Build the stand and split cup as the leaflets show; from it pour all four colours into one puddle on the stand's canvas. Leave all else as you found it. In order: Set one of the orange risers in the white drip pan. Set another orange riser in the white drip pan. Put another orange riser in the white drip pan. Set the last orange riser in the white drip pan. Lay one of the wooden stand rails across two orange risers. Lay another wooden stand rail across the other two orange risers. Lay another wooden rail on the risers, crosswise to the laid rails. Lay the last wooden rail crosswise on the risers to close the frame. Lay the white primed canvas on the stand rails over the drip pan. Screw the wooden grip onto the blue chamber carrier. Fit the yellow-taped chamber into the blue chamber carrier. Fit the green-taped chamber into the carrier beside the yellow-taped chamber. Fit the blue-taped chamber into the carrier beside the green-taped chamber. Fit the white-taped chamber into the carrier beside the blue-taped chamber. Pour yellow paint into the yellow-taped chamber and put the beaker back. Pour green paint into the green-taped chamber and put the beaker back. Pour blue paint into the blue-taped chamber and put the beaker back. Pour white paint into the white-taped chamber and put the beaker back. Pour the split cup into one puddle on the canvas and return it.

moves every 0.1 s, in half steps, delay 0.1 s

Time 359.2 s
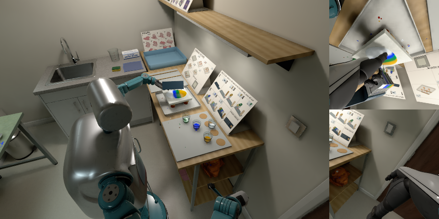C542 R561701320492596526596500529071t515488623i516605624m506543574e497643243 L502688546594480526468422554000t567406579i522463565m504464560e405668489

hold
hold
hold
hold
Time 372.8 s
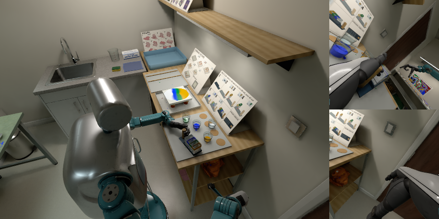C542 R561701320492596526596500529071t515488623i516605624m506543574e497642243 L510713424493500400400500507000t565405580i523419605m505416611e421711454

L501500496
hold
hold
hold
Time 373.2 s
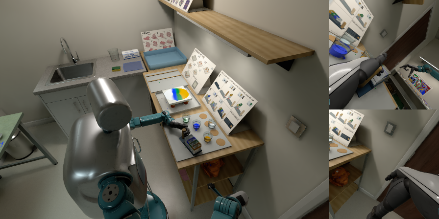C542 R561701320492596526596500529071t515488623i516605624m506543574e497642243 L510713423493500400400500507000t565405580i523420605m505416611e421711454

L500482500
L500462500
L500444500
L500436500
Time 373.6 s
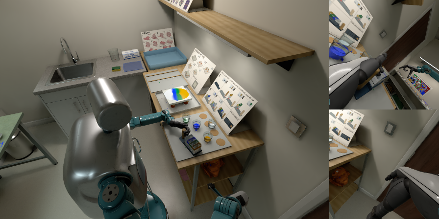C542 R561701320492596526596500529071t515488623i516605624m506543574e497642243 L510708423493500400400500507000t565405580i523420605m505416611e420711456

L497432504
L494432509
L485436521
L479444532
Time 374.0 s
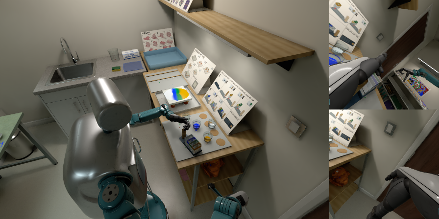C542 R561701320492596526596500529071t515488623i516605624m506543574e497642243 L509694424493500400400500507000t565405580i523420605m505416611e419708461

L479458532
L485470525
L491484513
L497494505
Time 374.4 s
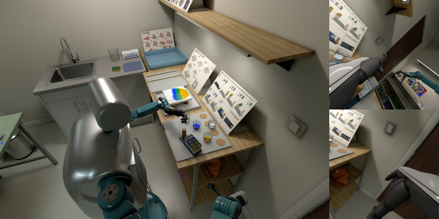C542 R561701320492596526596500529071t515488623i516605624m506543574e497642243 L506686430493500400400500507000t565405580i523420605m505416611e417705464

hold
hold
hold
hold
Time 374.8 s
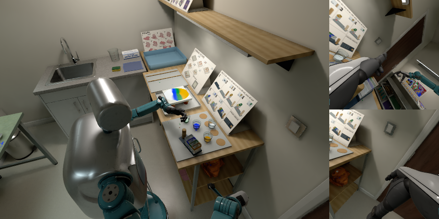C542 R561701320492596526596500529071t515488623i516605624m506543574e497642243 L505685431493500400400500507000t565405580i523420605m505416611e416705464

hold
hold
hold
hold
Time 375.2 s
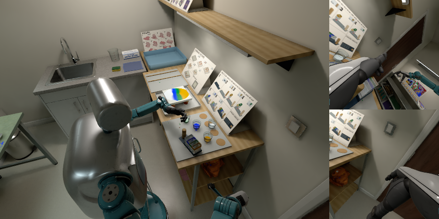C542 R561701320492596526596500529071t515488623i516605624m506543574e497642243 L505685431493500400400500507000t565405580i523420605m505416611e417705464

hold
hold
hold
hold
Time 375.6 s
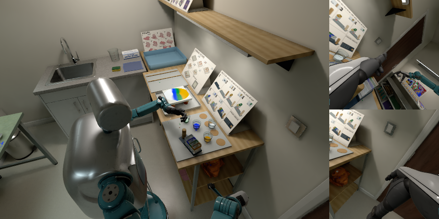C542 R561701320492596526596500529071t515488623i516605624m506543574e497642243 L505685431493500400400500507000t565405580i523420605m505416611e417705464

hold
hold
hold
hold
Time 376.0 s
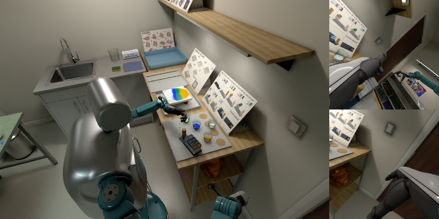C542 R561701320492596526596500529071t515488623i516605624m506543574e497642243 L505685431493500400400500507000t565405580i523420605m505416611e417705464

done
